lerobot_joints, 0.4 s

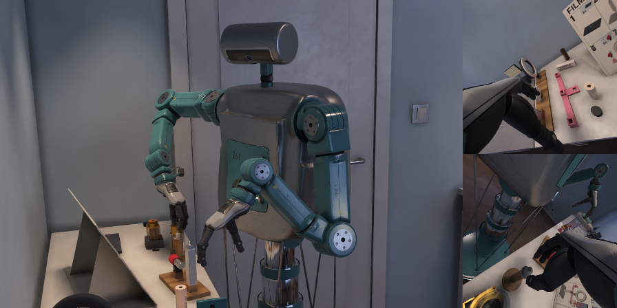R joints 56 92 -99 134 -87 31 120, 207 -272 130, 0 0 -100, 11 99 0, 37, tips 15 20 124, 24 73 126, 7 73 125. L joints 4 13 -13 144 3 -105 19, 358 201 207, 0 0 -100, -100 0 0, 96, tips 15 12 123, 21 -106 124, 4 -106 125. Torso joints 402. Base. Camera 1110 1307 735, -57 -80 -20, -81 59 -3
{"right_j1.pos": 56.2, "right_j2.pos": 92.0, "right_j3.pos": -98.9, "right_j4.pos": 134.1, "right_j5.pos": -87.3, "right_j6.pos": 30.5, "right_j7.pos": 120.3, "right_grip.pos": 39, "right_thumb_x.pos": 14.9, "right_thumb_y.pos": 20.2, "right_thumb_z.pos": 124.4, "right_index_x.pos": 24.0, "right_index_y.pos": 72.6, "right_index_z.pos": 125.8, "right_middle_x.pos": 6.7, "right_middle_y.pos": 72.6, "right_middle_z.pos": 125.3, "left_j1.pos": 4.0, "left_j2.pos": 13.3, "left_j3.pos": -12.7, "left_j4.pos": 143.9, "left_j5.pos": 2.9, "left_j6.pos": -105.3, "left_j7.pos": 18.9, "left_grip.pos": 100, "left_thumb_x.pos": 15.1, "left_thumb_y.pos": 12.0, "left_thumb_z.pos": 123.1, "left_index_x.pos": 21.2, "left_index_y.pos": -105.7, "left_index_z.pos": 124.2, "left_middle_x.pos": 4.1, "left_middle_y.pos": -106.2, "left_middle_z.pos": 125.3, "t1.pos": 402.2, "forward.pos": 0.0, "left.pos": 0.0, "turn_left.pos": 0.0}

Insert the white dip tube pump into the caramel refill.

{"right_j1.pos": 54.7, "right_j2.pos": 90.0, "right_j3.pos": -99.9, "right_j4.pos": 131.6, "right_j5.pos": -87.8, "right_j6.pos": 28.4, "right_j7.pos": 119.3, "right_grip.pos": 27, "right_thumb_x.pos": 14.9, "right_thumb_y.pos": 26.2, "right_thumb_z.pos": 124.4, "right_index_x.pos": 24.0, "right_index_y.pos": 65.6, "right_index_z.pos": 125.8, "right_middle_x.pos": 6.7, "right_middle_y.pos": 67.6, "right_middle_z.pos": 125.2, "left_j1.pos": 4.0, "left_j2.pos": 13.3, "left_j3.pos": -12.7, "left_j4.pos": 143.8, "left_j5.pos": 2.9, "left_j6.pos": -105.3, "left_j7.pos": 18.9, "left_grip.pos": 100, "left_thumb_x.pos": 15.1, "left_thumb_y.pos": 12.0, "left_thumb_z.pos": 123.1, "left_index_x.pos": 21.2, "left_index_y.pos": -105.7, "left_index_z.pos": 124.2, "left_middle_x.pos": 4.1, "left_middle_y.pos": -106.2, "left_middle_z.pos": 125.3, "t1.pos": 402.2, "forward.pos": -0.1, "left.pos": 0.0, "turn_left.pos": 0.0}
